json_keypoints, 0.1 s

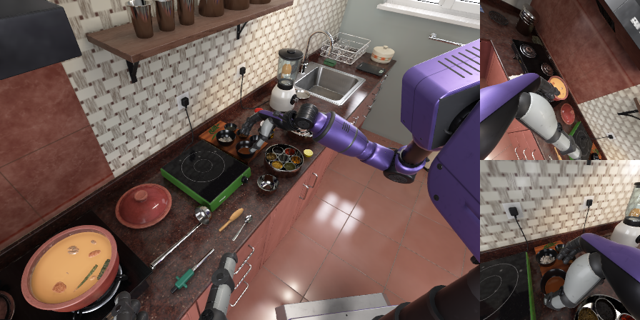R 473 -846 942, 59 5 -81, 11 -99 2, 118, tips 26 10 218, 42 154 219, 11 154 219, -17 71 115, -38 68 104. L 738 -25 1317, 0 -96 -27, -91 -11 40, 168, tips 26 18 216, 37 -182 218, 7 -183 219, -22 -184 213, -49 -181 180. Camera 663 141 1777, -11 -71 -70, -99 11 4
{"right": {"points": [402.5, -851.9, 1038.8, 465.3, -777.1, 940.7, 480.4, -914.1, 942.8], "thumb": [26.2, 9.7, 217.6], "index": [41.5, 153.7, 219.5], "middle": [11.1, 153.6, 218.8], "ring": [-17.4, 70.6, 115.3], "little": [-37.6, 68.2, 104.2]}, "left": {"points": [737.8, 90.3, 1348.5, 652.6, -35.9, 1354.6, 823.3, -14.8, 1278.7], "thumb": [26.2, 18.5, 216.2], "index": [36.9, -182.3, 218.3], "middle": [7.0, -182.9, 219.3], "ring": [-21.9, -184.0, 212.8], "little": [-49.1, -180.8, 180.0]}}

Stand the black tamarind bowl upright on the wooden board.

{"right": {"points": [379.7, -855.3, 1072.4, 441.6, -779.6, 974.5, 458.0, -916.8, 976.2], "thumb": [26.3, 9.3, 217.7], "index": [41.4, 154.1, 219.4], "middle": [11.0, 153.0, 218.8], "ring": [-17.5, 70.5, 115.4], "little": [-37.1, 68.4, 103.5]}, "left": {"points": [737.5, 90.5, 1348.7, 652.3, -35.7, 1354.7, 823.1, -14.6, 1278.9]}}
